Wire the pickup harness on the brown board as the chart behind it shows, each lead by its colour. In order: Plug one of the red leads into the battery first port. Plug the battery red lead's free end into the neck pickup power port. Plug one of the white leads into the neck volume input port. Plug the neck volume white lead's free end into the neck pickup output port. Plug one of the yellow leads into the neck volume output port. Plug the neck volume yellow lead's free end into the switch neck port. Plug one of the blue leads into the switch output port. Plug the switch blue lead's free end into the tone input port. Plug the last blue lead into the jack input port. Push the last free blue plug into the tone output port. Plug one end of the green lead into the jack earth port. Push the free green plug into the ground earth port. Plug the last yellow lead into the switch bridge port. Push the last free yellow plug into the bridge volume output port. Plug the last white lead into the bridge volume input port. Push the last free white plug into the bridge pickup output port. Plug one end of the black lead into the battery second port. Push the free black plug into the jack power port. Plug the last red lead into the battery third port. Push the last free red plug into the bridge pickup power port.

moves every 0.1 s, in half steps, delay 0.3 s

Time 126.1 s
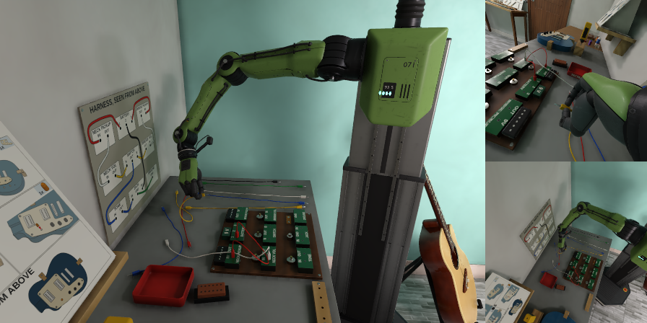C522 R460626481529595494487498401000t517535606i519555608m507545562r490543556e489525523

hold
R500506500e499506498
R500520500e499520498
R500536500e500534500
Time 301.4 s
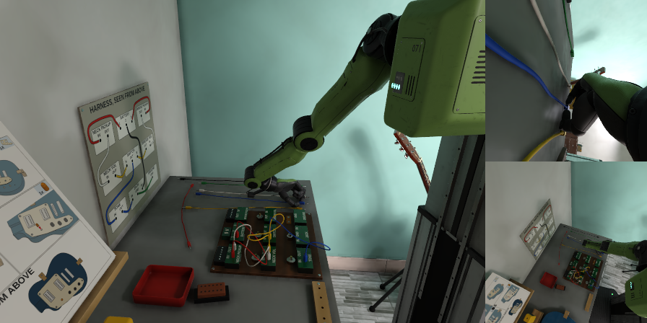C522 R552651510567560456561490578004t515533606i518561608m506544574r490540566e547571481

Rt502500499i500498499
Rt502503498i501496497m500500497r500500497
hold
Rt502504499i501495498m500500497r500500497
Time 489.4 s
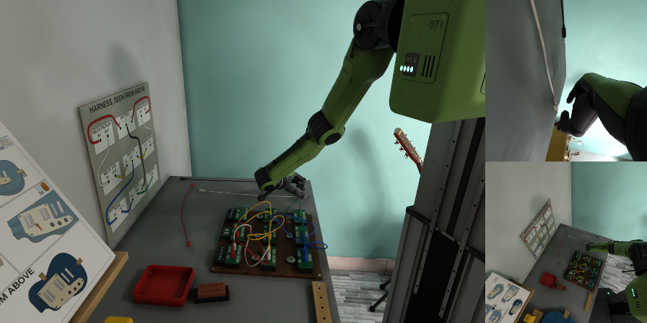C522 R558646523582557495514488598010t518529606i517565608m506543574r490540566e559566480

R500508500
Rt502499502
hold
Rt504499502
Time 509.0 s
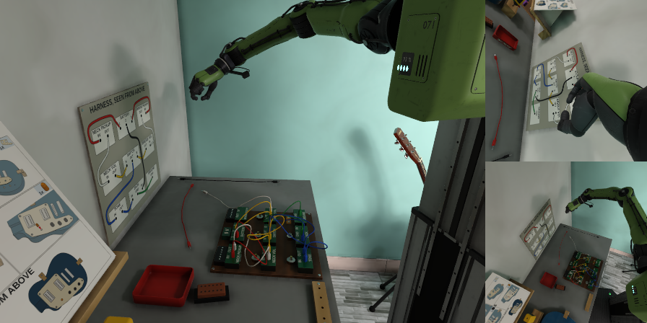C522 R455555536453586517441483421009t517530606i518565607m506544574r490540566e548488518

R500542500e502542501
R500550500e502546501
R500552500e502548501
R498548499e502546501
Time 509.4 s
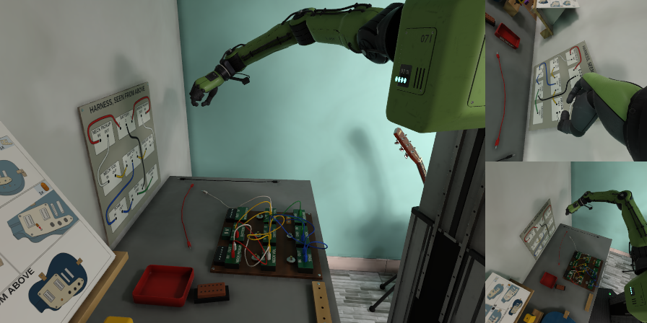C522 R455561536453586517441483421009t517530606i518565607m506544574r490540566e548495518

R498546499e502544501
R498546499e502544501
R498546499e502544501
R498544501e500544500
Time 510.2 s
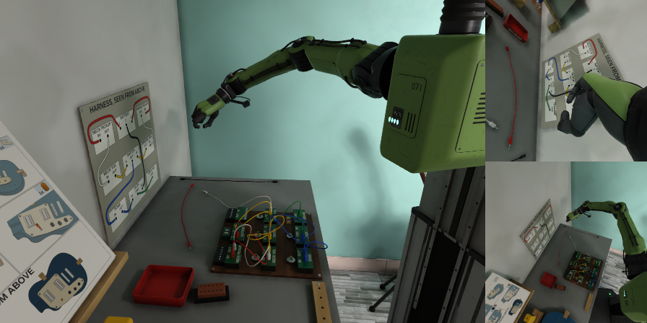C522 R455582536452586517441483421009t517530606i518565607m506544574r490540566e548515518

R499544502e502544501
R499544502e500544500
R498544499e500544500
R498544499e500544500
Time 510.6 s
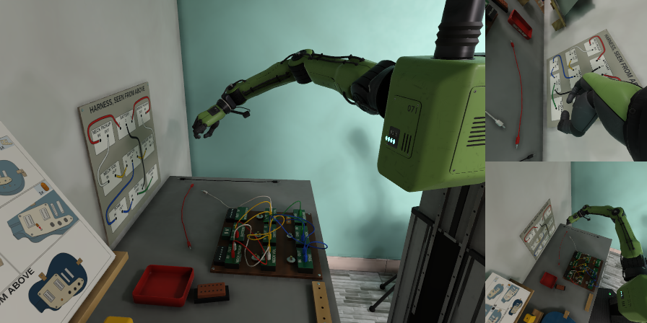C522 R455594536452586517441483421009t517530606i518565607m506544574r490540566e548528518

R498546499e502544501
R498544501e500544500
R498544501e500544500
R498546499e502544501
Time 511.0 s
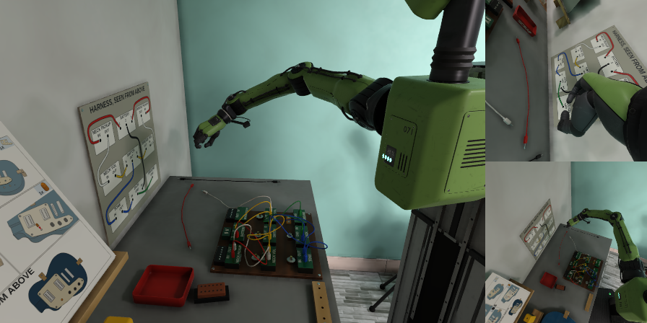C522 R455602536452586517441483421009t517530606i518565607m506544574r490540566e548535518

R498546499e502544501
R499546502e502544501
R499544502e500544500
R498542499e500542500
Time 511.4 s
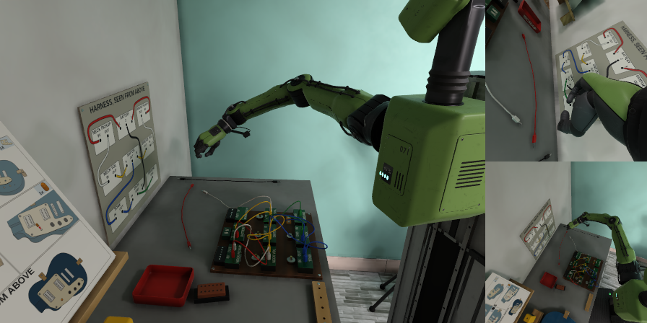C522 R455612536452586517441483421009t517530606i518565607m506544574r490540566e548545518

R498536499e498540499
R498530499e498536499
R500522500e500526500
R500512500e500514500
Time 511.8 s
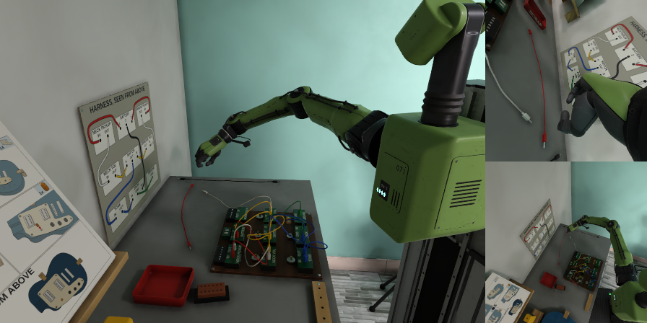C522 R455622536453586517441483421009t517530606i518565607m506544574r490540566e548555518

hold
hold
hold
hold
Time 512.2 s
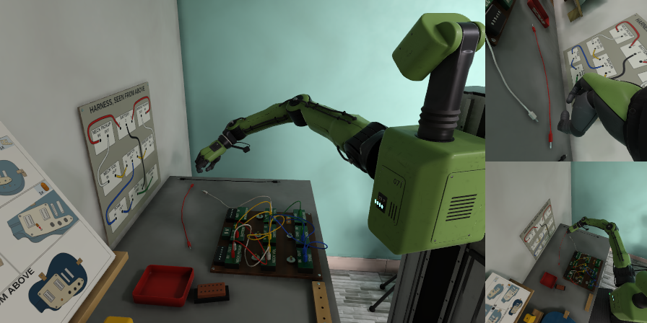C522 R455627537453586517441483421009t517530606i518565607m506544574r490540566e548561518

R499524502508504509500t500499500i500501500
R496546505514508515500
R497560503520510518500
R500564500522512519500
R502562494522514517500
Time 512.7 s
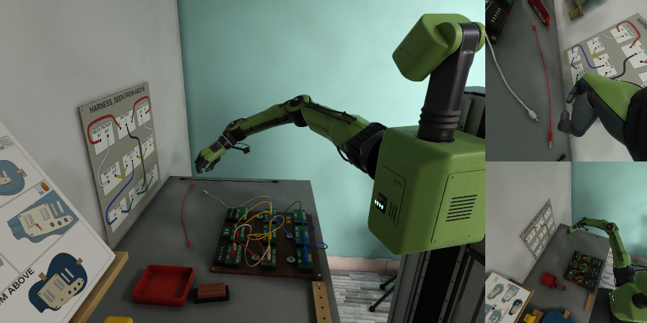C522 R454629537451585519441484421010t517530606i518565607m506544574r490540566e549562519

R505558489523514515500
R505546491521510514500
R501536496514506515500
R500526500509502511500
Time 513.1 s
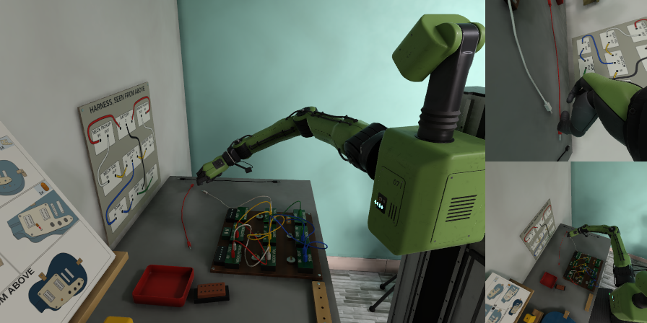C522 R454644537442572539435488425011t517529606i518566607m506544574r490540566e558577521

R500518500506500508500
hold
hold
Rt502499501
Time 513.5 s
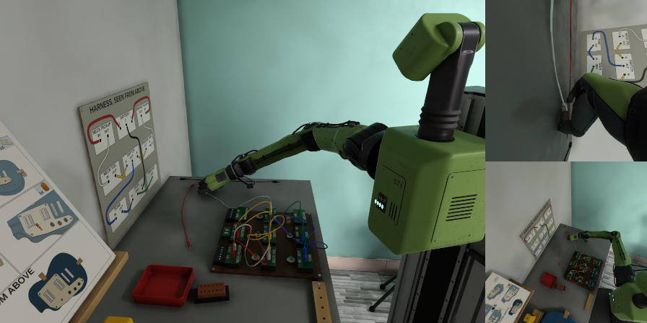C522 R454650537438562548433490427010t517529606i518566607m506544574r490540566e562587520

Rt503498501
hold
R500504500
R499502502t503503501i500496500
Rt502504501
R500502500500500500500i500495500
Rt501503500i500495500
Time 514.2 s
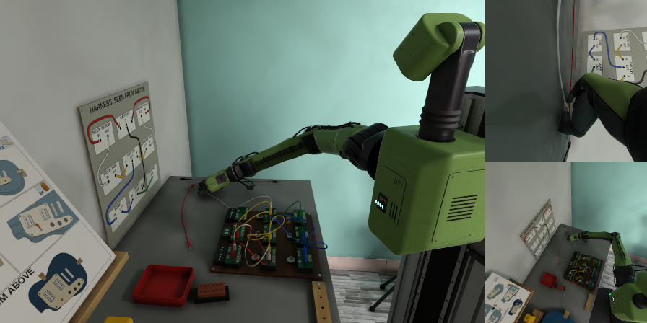C522 R454650537437560549433490426011t516529606i518566607m506544574r490540566e563589520

Ri500495500
R500502500t501502500i500495500
R500502500t502503500i501495500
Rt502503500i501495500
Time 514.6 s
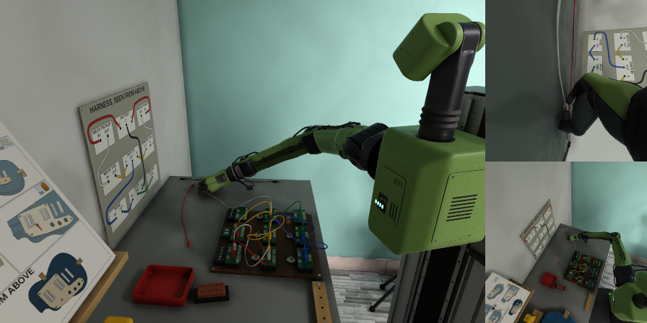C522 R454650537437560549433490426004t516532606i518559608m506544574r490540566e562589520

Rt501500500i500499500
Rt501501499i500498498r500500499
Rt501504498i501495497m500500497r500500497
Rt501506497i501494496
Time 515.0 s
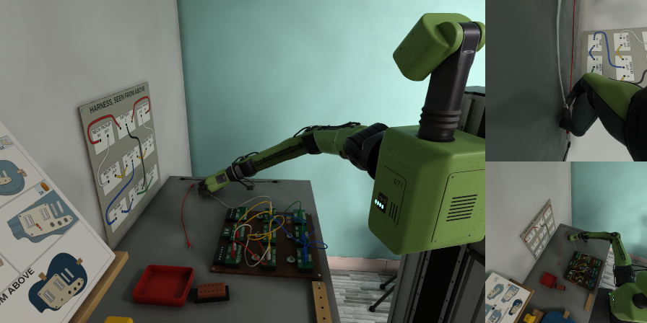C522 R454650537437560549433490426000t517534606i519556608m506544574r490540566e563589520

Rm500500497r500500497
Rt501507497i501493496m500500497r500500497
Rm500500497r500500497
R500500500498500499500m500500497r500500497
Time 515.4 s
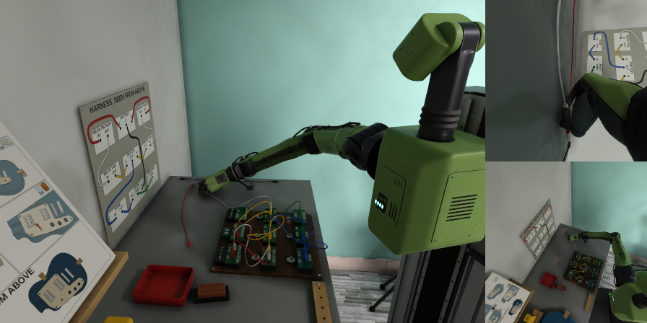C522 R454650537437560549433490426000t517535606i519555608m506544571r490540564e563589520

R500498500499500498500
R500496500499500498500t501505498i501494497m500500497r500501497
R500494500499500498500t501503499i501496498m500500497
R500494500t501502499r500501499
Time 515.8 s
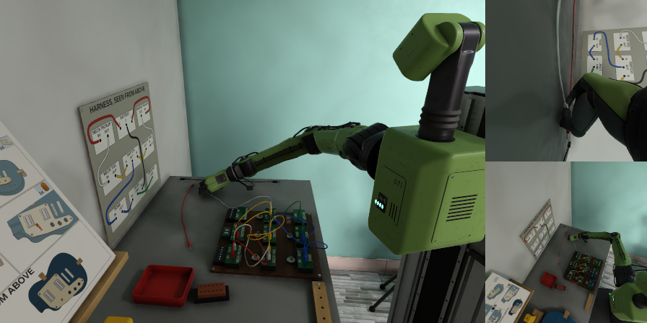C522 R454650537437561549433489426000t516535606i519555608m507544568r490540560e563589520

Rr500501500
R500498500498500499500
R500494500m500500501r500501501
R500488500497498495500
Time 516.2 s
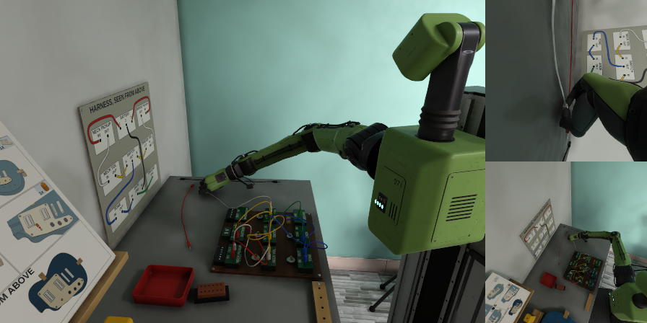C522 R454650537438562548433490427000t517535606i519555608m507544565r490541557e562587520

R500482500494498492500
R500474500487496486500
R500466500482494482500
R498462499480494482500t500503499
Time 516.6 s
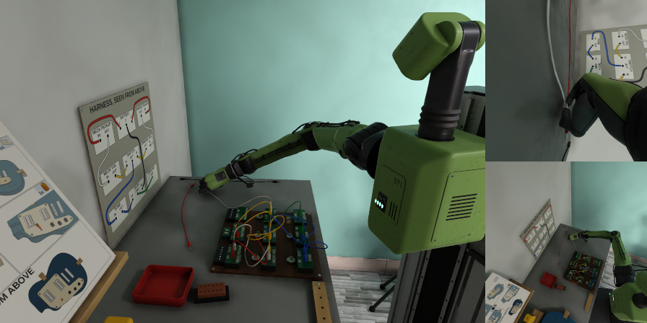C522 R454648537439564547433490426000t517535606i519555608m507544565r490542558e561584521

R500464500482494482500
R500478500
R500494500497500497500
hold
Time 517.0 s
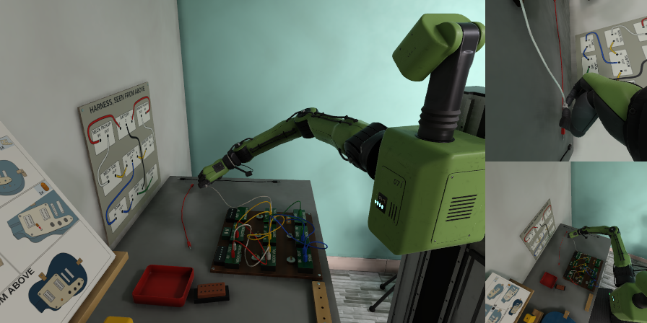C522 R454642537445575537435489425000t517535606i519555608m507544566r490542559e555571521

hold
hold
hold
R508494507491500495500t501505498i501494497m500500501
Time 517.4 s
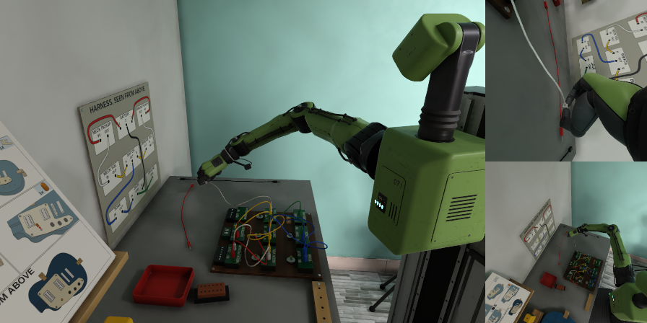C522 R454640537448579532435488425000t517535606i519555608m507544566r490542559e553568520

R521490513480498490500t501508496i501491495m500501500
R530486517472500488500t502509495i502490494m500501498r500500499
R538484520469502485500t501510495r500501498
R544482519468502482500t501511495i502489494m500500498
R546480520470502481500t502513493i503487492
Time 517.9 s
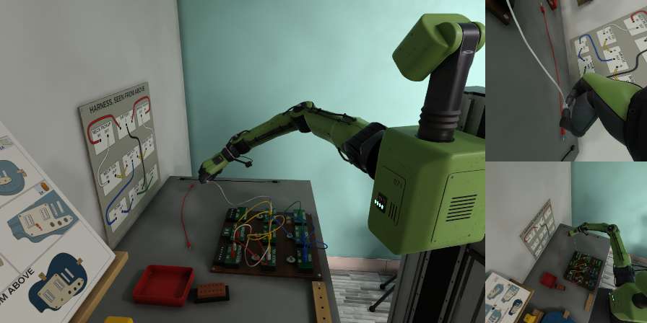C522 R457638538452585524435484426000t517535606i519555608m507544566r490542559e552567520

R548480520473506479500t502515492i502485490r500500499
R551480519473508478500t502517490i502484488
R553482520474510476500t504519488i504482486
R556484523476510476500t504521487i504480485
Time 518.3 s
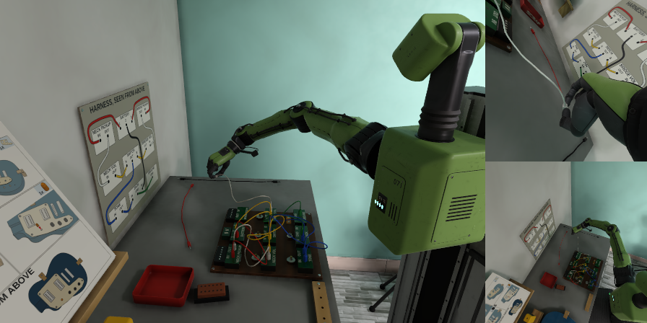C522 R466635542463593506432477431000t517535606i520554608m507545563r490543557e552567520

R564488525478510475500
R571490527481510473500
R582494526486502475500i504480484
R591498518491490481500
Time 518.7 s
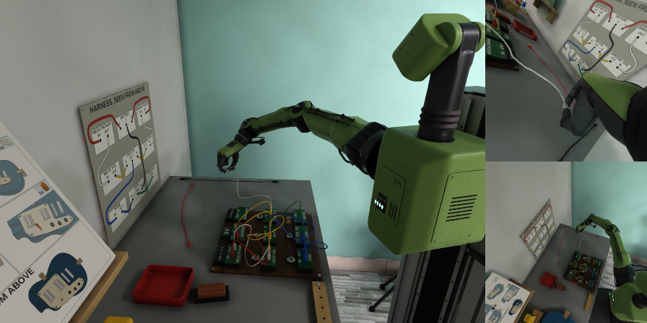C522 R478631546479597488423476441000t516535606i519554609m507545563r490543556e552567520

R584500500493478488500
R566500482492470493500
R542498462488466499500
R522498446484466499500
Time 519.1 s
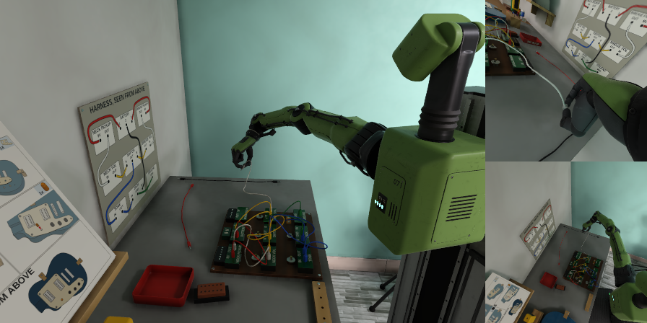C522 R497630551496597478419484444000t516535606i519554609m507545563r490543556e553569520

R503494434482468499500t504520488i504482486m500501499
R489488426482470499500t504520487i504481485
R474484417481470501500t504518489i504483487
R466482411483470501500t504514492i503486490r500500499
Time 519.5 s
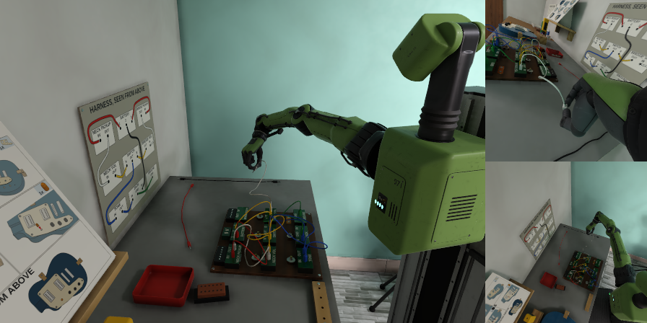C522 R507630544504595469434479428000t516535606i519554609m507545563r490543556e553570520

R461482405487470500500t503511494i502489492
R460486403491474495500t503513493i503487491
R460494403497482491500t504515491i503485489
R462502403502488486500t503517490i502484488
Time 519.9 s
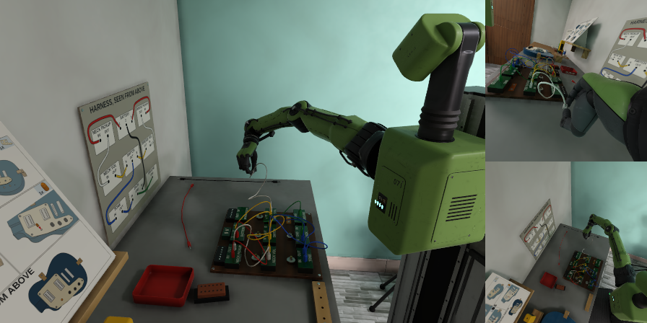C522 R503627526513590458452469418000t516535606i519554609m507546562r490543556e549566519

R468508411508498479500t504520488i504482486r500500501
R475512422510508472500t504521486i504480484
R483512437511514470500t504521487i504480484
R492510450509514469500
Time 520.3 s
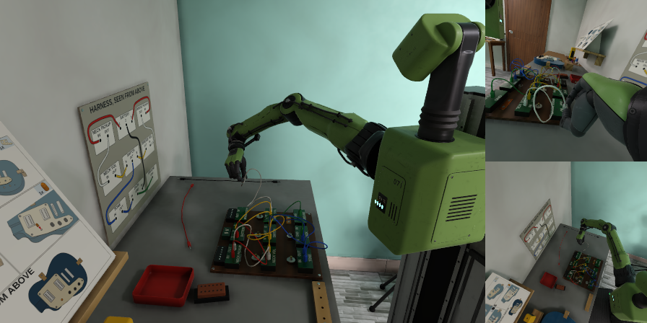C522 R495625504526587459463470412000t516535606i519554609m507546562r490543555e542558515

R498510456508514471500
R502514459508514473500t504520488i504482485
R508528459505510485500t504515491i503485489r500501499
R514538460t503511495i502489493m500500499
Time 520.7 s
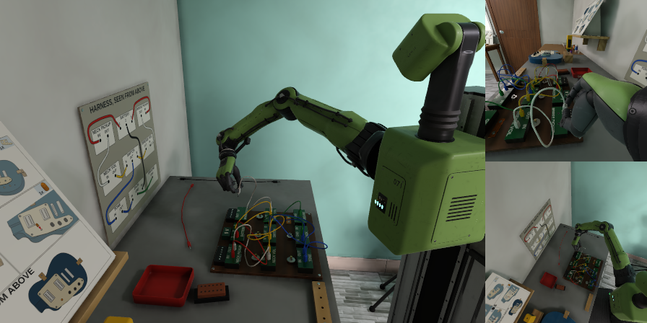C522 R492627490543582463452486413000t516535606i519554609m507546562r490543556e536553511

R511536476501502502500t503511494i502489492
R505528491503502503500t503514493i503487491
R501514498503502503500t503513493
Rt502510495i501490493m500500501r500499500
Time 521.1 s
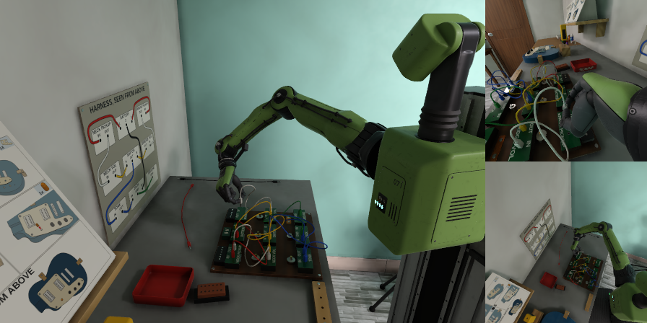C522 R494633481551578463445496416000t516535606i519554609m507546562r490544555e534553510

hold
R500500500
hold
hold
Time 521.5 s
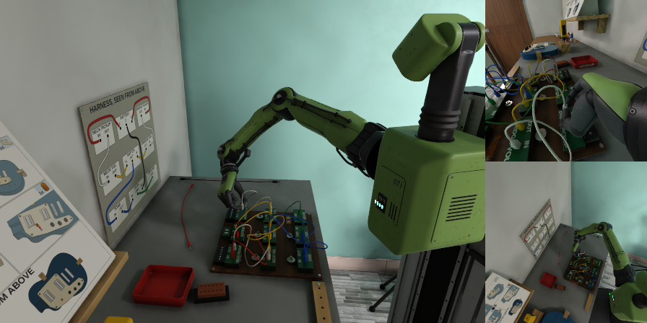C522 R494637479549579464444496417000t517535606i522554608m507546562r490544555e534553511

hold
hold
hold
hold
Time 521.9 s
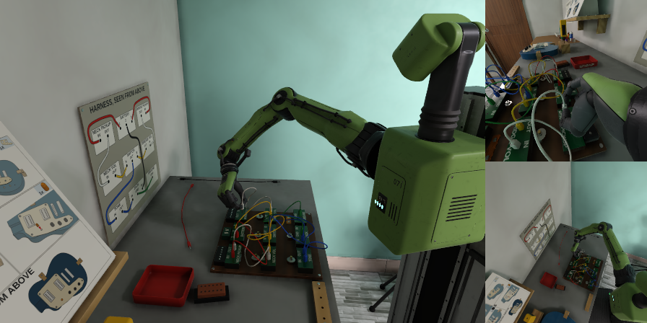C522 R494637480549579464444496417000t517535606i524553608m507546562r490543555e534553511

R498506499504508495500t503510495i497490493
R496512501505516489500
R498512501505516491500
R500510500501510496500
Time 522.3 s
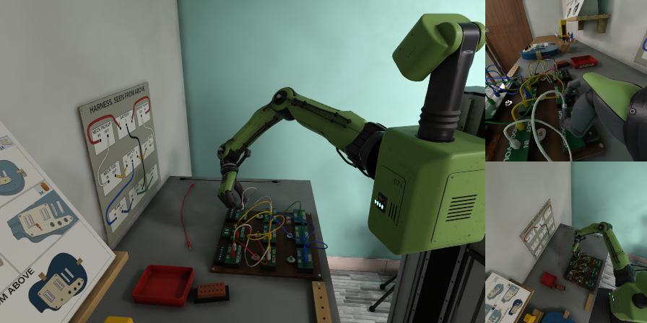C522 R494637480549579464444497417000t517535606i524553608m507546562r490543555e534554511

R500510500500508500500t503510495i500491494
R500510500499508502500
R500508500499506502500
R500508500500506500500t502513493i502489493r500500501
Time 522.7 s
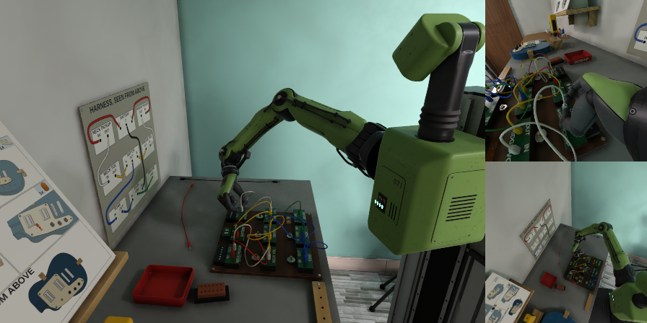C522 R494639480550577461436502423000t518535606i521554608m507546562r490543555e536555512

R502506501t502515492i503487492
R502504499t502517491i503485490
Rt502518490i503483488
Rt502520488i504481487
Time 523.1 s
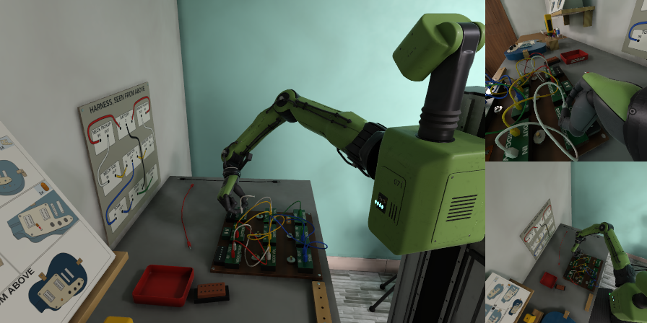C522 R493641480547578458432502427000t519535606i519554608m507546562r490543555e537556512

Rt502522487i505481486
R502504501
R504506501500502500500
R504508501
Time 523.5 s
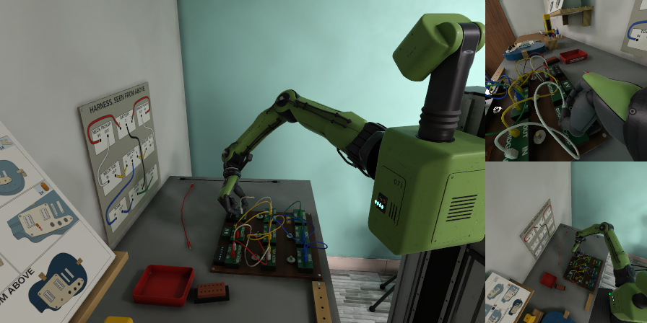C522 R493641479547578458432502427000t519535606i519554608m507546562r490543556e537556513

R504508501500504500500
R502508501
hold
hold
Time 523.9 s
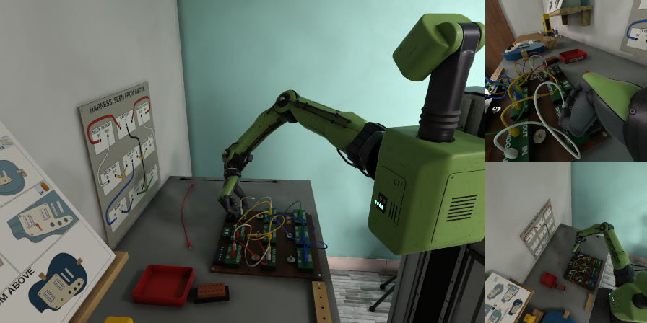C522 R493642480547578457431502428000t519535607i519555608m507546562r490543556e538556513

R505504497500496500500
R507500496500492500500
R507502496
R507504498501500498500
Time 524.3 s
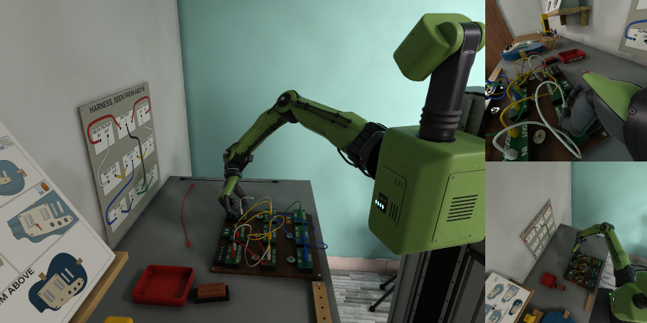C522 R493642480546578457430502428000t519535607i519555608m507546562r490543556e538557513

R506506500
R503506503500504500500
R501506502500506500500
R499506502500508500500t501521486i505480485
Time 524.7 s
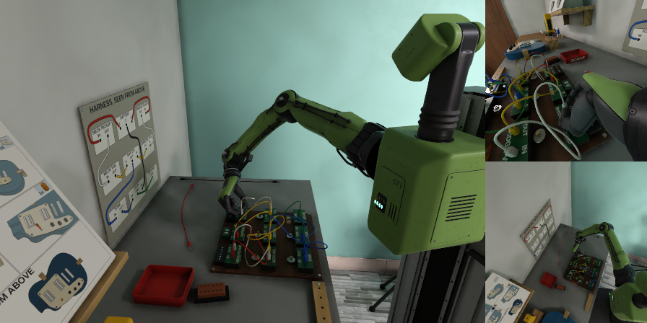C522 R494642480547578458432502427000t519535607i519555608m507546562r490543556e537556513

R501508498
R502508494
R506506495500496500500
R507506496500494500500
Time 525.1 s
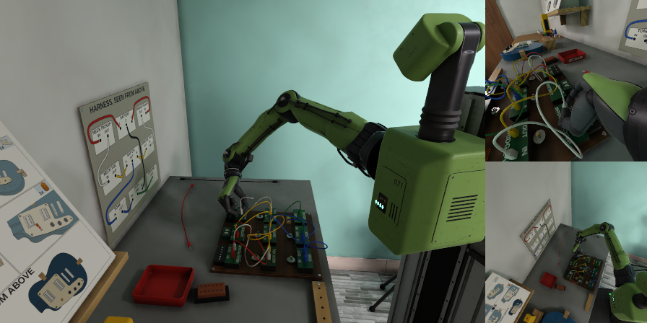C522 R493642480546578456430502429000t519535607i519555608m507546562r490543556e538557513

R507506498
R504506499501502498500
hold
hold
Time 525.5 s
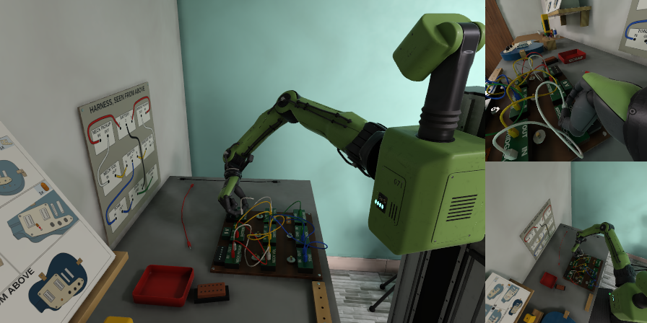C522 R493642479546578457430501428000t519535606i519554608m507546562r490543556e538556513

R504510499500502500500
R506514500
R506516500500504500500
R506518500500506500500
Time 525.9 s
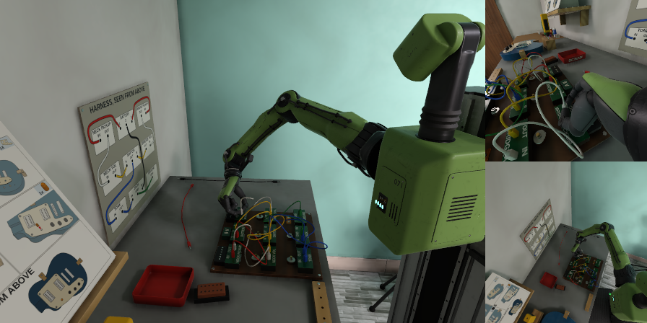C522 R493642479546578457430502429000t519535606i519554608m507546562r490543556e538557513

R506520500500508500500
R506518500
R504514499501504498500
hold
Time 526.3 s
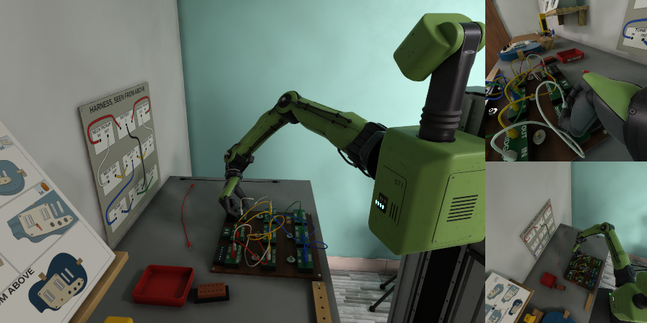C522 R493643480544578456428501431000t519535606i519554607m507546562r490543556e539557514

hold
R502508499t501517491i503485491
R501504498t500506497i501494497
R501504498500498500500t500499500i500501500
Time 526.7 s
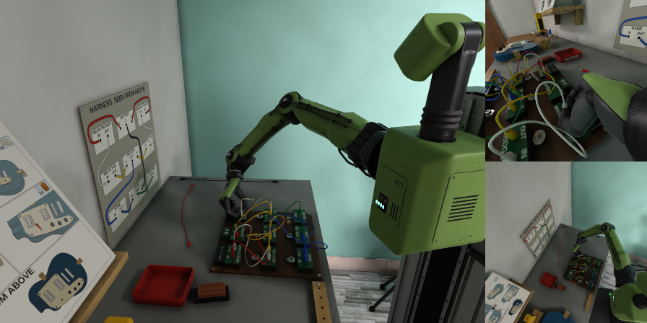C522 R493644480543578454426502433001t519534606i519554607m507546562r490543556e540558514

R501502498
R498496501t500498500i500502500
R494488507t500497500i500503500
R488478511499500498500t499493501i499508500m500499502r500499502
